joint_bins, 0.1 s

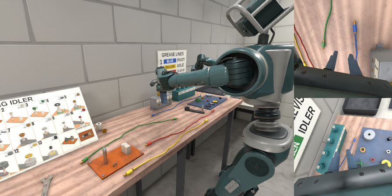R joints 65 53 -55 102 -141 103 94, 548 -382 202, 41 -45 -79, -85 -51 -15, 21. L joints 77 7 -75 54 -102 102 114, 539 56 99, -18 5 -98, 91 -38 -19, 32. Torso joints 442. Base. Camera -148 885 451, 69 -67 -29, -70 -71 -3

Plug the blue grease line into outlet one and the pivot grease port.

132 125 120 118 129 128 136 48 131 121 122 122 122 131 135 75 128 128 128 128
